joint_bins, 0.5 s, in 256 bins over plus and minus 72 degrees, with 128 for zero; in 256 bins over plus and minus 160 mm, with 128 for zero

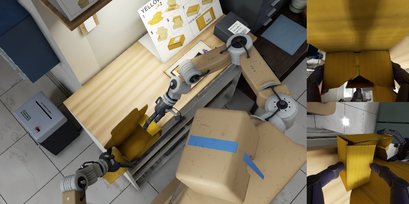R joints 81 32 -99 103 -36 0 64, 393 -30 68, 8 67 -73, -6 74 67, 50, tips 0 -34 145, 0 32 147. L joints 49 42 -62 90 -55 11 -55, 390 112 23, 2 -78 -62, 100 3 0, 98, tips 0 58 146, 0 -57 147. Torso joints 481. Base. Camera -8 224 1347, 33 -24 -91, -69 -72 -6

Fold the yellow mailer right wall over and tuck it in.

134 119 126 126 116 122 137 65 128 132 126 128 123 126 128 128 128 128 128 128 128 168 128 128 128 128 128 128 128 128 128 128
